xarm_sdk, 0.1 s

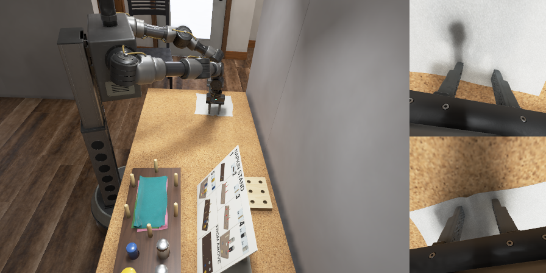R 579 9 13, 0 0 -100, -93 37 0, 47. L 652 198 13, 0 0 -100, -93 36 0, 48. Base. Camera 33 -1201 934, 29 70 -65, 94 -33 6
right.set_servo_cartesian([579.4, 8.5, 13.2, 179.9, 0.0, -111.5])
right.set_gripper_position(363)
left.set_servo_cartesian([651.6, 198.2, 13.1, -179.9, -0.1, -111.4])
left.set_gripper_position(375)
base.move(0.0, 0.0, 0.0)

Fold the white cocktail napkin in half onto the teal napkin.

right.set_servo_cartesian([578.6, 8.7, 9.0, 179.7, -0.1, -111.5])
right.set_gripper_position(343)
left.set_servo_cartesian([652.3, 198.0, 8.4, -179.8, -0.4, -111.4])
left.set_gripper_position(349)
